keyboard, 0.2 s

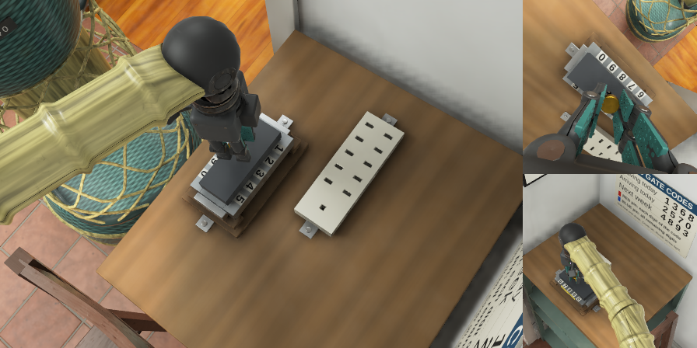R -123 738 336, 0 100 0, 18 0 98, 22. Camera 858, -11 93 36, 99 11 0

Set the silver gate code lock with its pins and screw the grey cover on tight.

> a2 f3 x10
